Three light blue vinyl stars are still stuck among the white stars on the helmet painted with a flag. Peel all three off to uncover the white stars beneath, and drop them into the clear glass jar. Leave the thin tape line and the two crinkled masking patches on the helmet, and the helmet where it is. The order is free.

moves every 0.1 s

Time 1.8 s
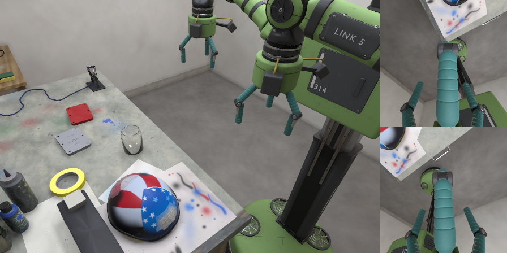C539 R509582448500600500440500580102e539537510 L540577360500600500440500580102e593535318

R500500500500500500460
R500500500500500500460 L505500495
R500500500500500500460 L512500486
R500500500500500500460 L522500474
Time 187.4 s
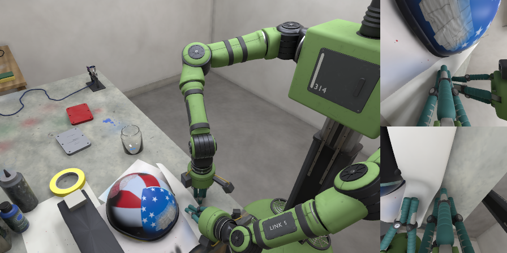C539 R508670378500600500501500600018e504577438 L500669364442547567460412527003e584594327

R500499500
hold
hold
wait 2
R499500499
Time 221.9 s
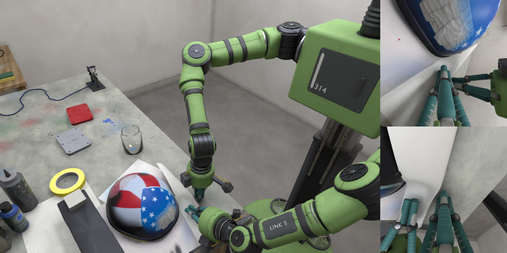C539 R508671378500600499501501600007e504577438 L500669364442547567460412527003e584594327

R500497502500500500495
R501497512501500500492
R503498523503500500500
R503501524
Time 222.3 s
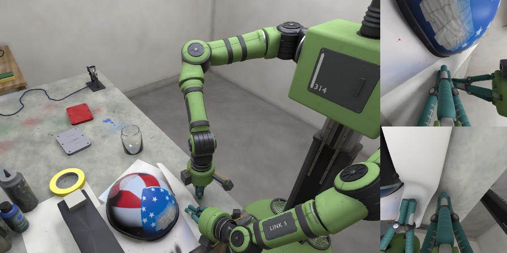C539 R508670380500600500501500600002e504576440 L500669364442547567460412527003e584594327

hold
R500504507
R500504501
R500504500
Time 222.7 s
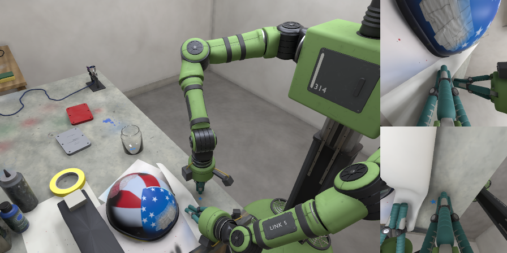C539 R509670385500600502501498600002e503576442 L500669364442547567460412527003e584594327

hold
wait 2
R500500500
R500498500
R500498497
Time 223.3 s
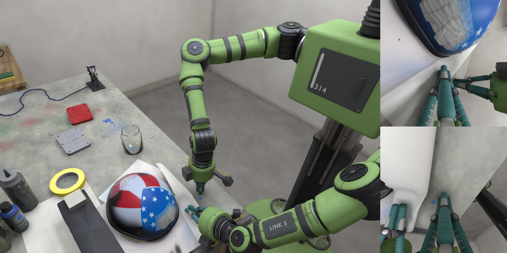C539 R509671385500600502501498600002e504576442 L500669364442547567460412527003e584594327

R499498493
hold
R499501495
R500503498
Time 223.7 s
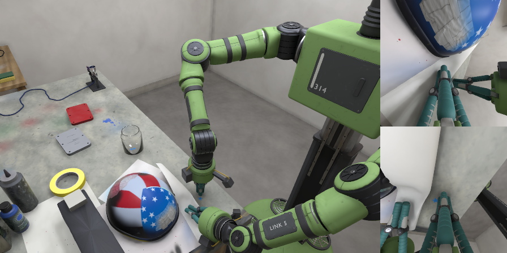C539 R509670384500600502501498600002e504576441 L500669364442547567460412527003e584594327

R500504499
hold
hold
hold
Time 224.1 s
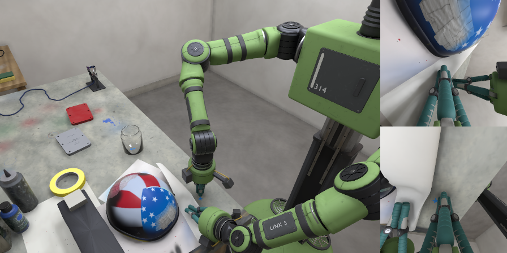C539 R509671383500600502501498600002e504576441 L500669364442547567460412527003e584594327

hold
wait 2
R500500500
R500498499
R500497494
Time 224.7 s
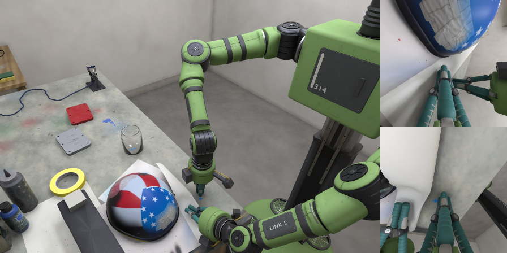C539 R509671383500600502501498600002e504576441 L500669364442547567460412527003e584594327

R501498489
R500500489
R501502493
R500503497
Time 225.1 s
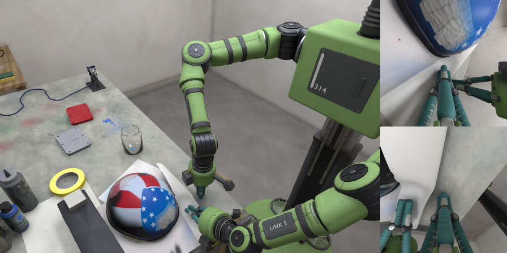C539 R509670381500600502501498600002e504576438 L500669364442547567460412527003e584594327

R500503499
hold
hold
R499500500
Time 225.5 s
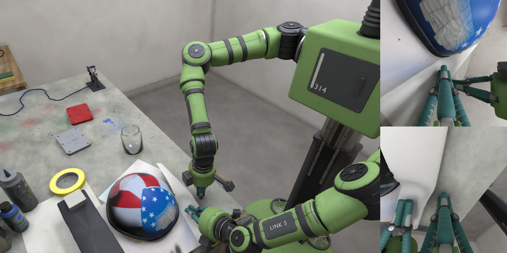C539 R509671380500600502501498600002e504577438 L500669364442547567460412527003e584594327

R499498500
R496498500
R493498501
R493500501
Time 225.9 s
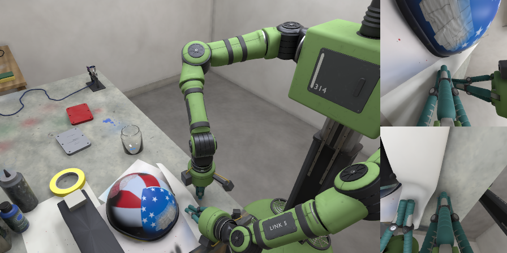C539 R508670381500600502501498600002e504576438 L500669364442547567460412527003e584594327

R495501501
R498503500
R499503500
hold
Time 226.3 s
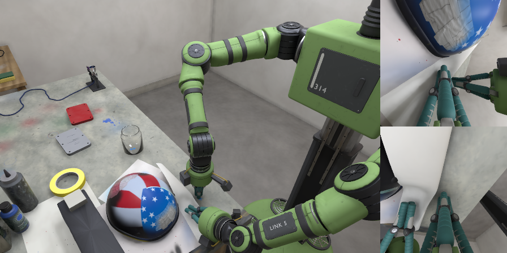C539 R507671381500600502501498600002e504577439 L500669364442547567460412527003e584594327

R499502500
hold
hold
hold
R499500500
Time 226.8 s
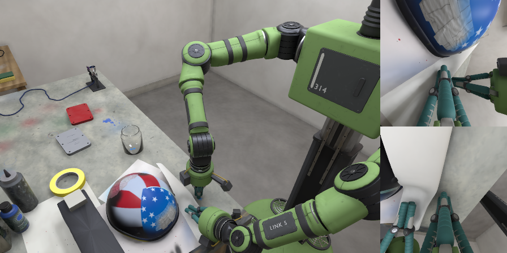C539 R507671381500600502501498600002e504577439 L500669364442547567460412527003e584594327

R500498500
R505498502
R509498504
R510500504
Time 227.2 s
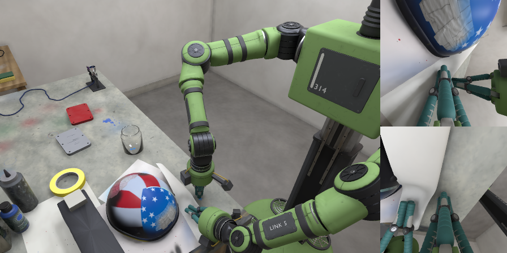C539 R508670381500600502501498600002e504576439 L500669364442547567460412527003e584594327

R506502503
R503503501
hold
R500503500
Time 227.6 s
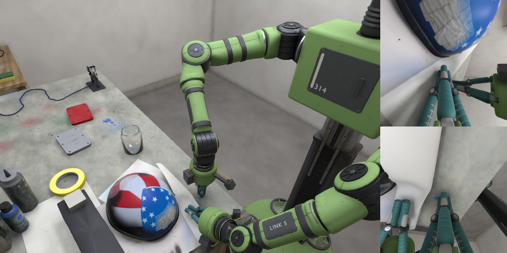C539 R510671382500600502501498600002e504576440 L500669364442547567460412527003e584594327

hold
hold
hold
R500500500
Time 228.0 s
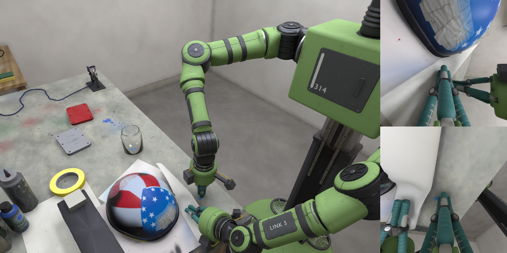C539 R510671382500600502501498600002e504577440 L500669364442547567460412527003e584594327

R500498499
R503497492499500500500
R505496484497500500500
R508497477496500499500
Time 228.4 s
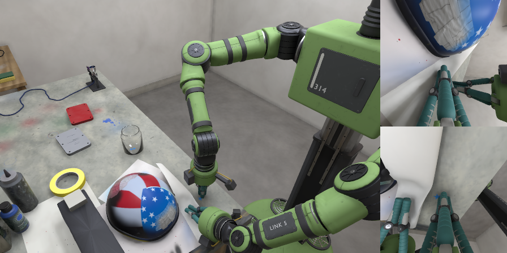C539 R510670380500600501501499600002e504576439 L500669364442547567460412527003e584594327

R509499475497500497500
R507502481
R504503489
R501504496
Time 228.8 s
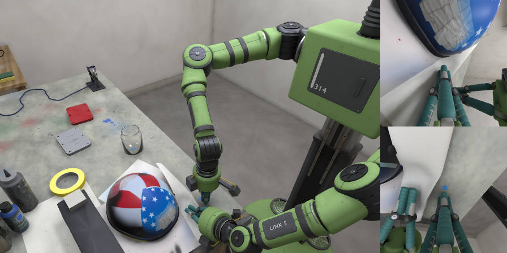C539 R513670374502600499501501600002e505578435 L500669364442547567460412527003e584594327

R500504499
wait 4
R499501500
hold
hold
hold
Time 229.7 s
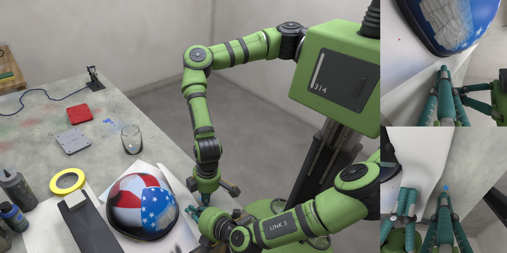C539 R513671374502600499501501600002e505578435 L500669364442547567460412527003e584594327

R498501500
hold
hold
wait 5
R498501501
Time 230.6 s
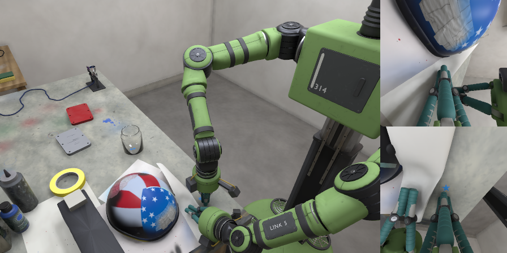C539 R513671374502600499501501600002e505578435 L500669364442547567460412527003e584594327

hold
hold
hold
hold
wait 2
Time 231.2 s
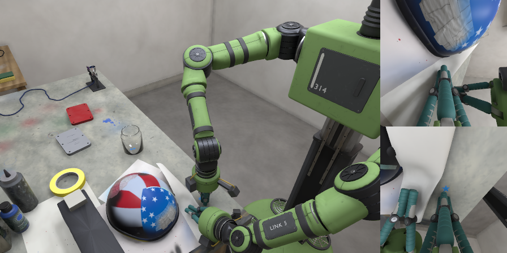C539 R512671374502600499501501600002e505578435 L500669364442547567460412527003e584594327

hold
hold
R499501500
hold
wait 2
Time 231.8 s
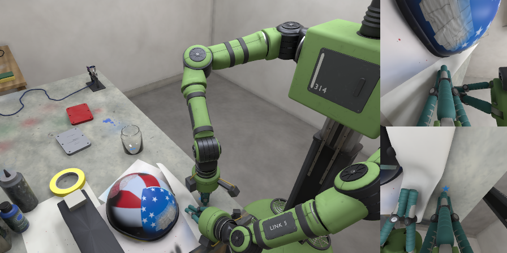C539 R512671374502600499501501600002e505578435 L500669364442547567460412527003e584594327

hold
hold
R498501500
hold
hold
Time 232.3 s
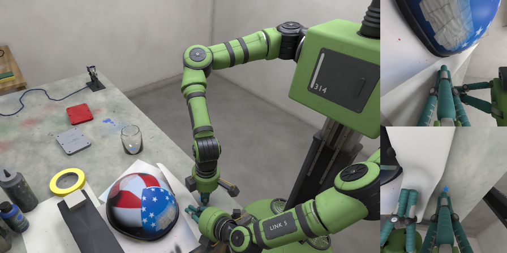C539 R512671374503600499501501600002e505578435 L500669364442547567460412527003e584594327

hold
hold
R499501500
hold
hold
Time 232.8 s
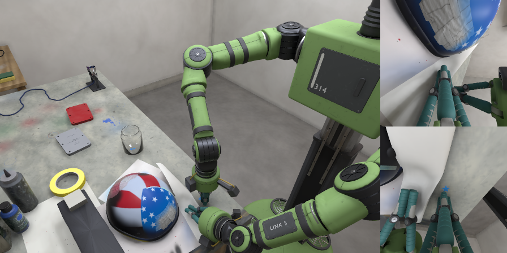C539 R512671374502600499501501600002e505578435 L500669364442547567460412527003e584594327

hold
hold
R499501501
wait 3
R498501500
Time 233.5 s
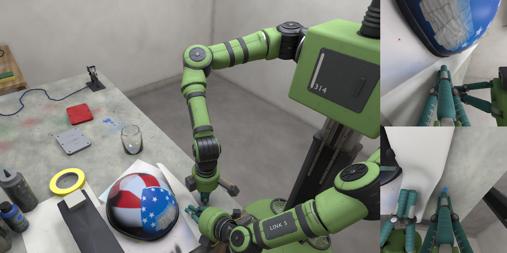C539 R512671375502600499501501600002e505578435 L500669364442547567460412527003e584594327

hold
hold
hold
hold
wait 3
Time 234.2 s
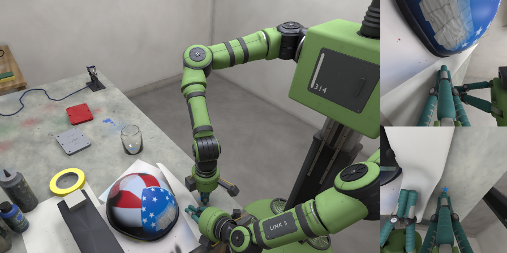C539 R512671375503600499501501600002e505578435 L500669364442547567460412527003e584594327

hold
hold
R498500500
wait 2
R498499500
hold
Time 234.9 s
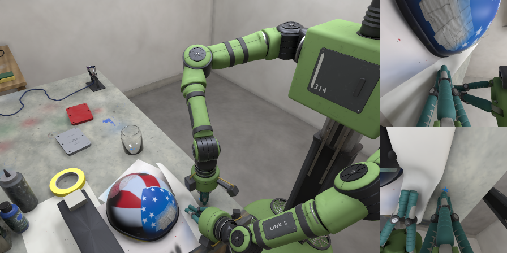C539 R512671375502600499501501600002e505578435 L500669364442547567460412527003e584594327

hold
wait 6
R501500500
R502500501
R503500501
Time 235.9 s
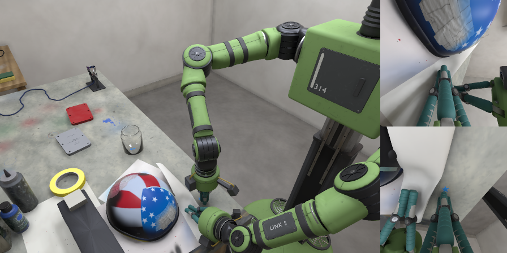C539 R512670375502600499501501600002e505578436 L500669364442547567460412527003e584594327

R503501502
R502502501
R501503501
hold
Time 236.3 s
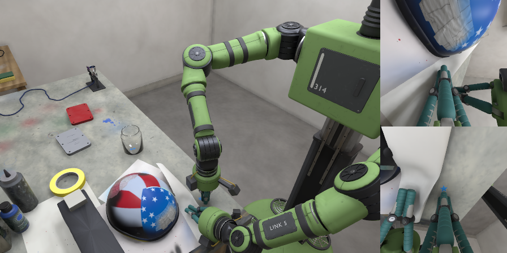C539 R513670375502600499501501600002e505578436 L500669364442547567460412527003e584594327

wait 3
R499501500
R498501500
hold
hold
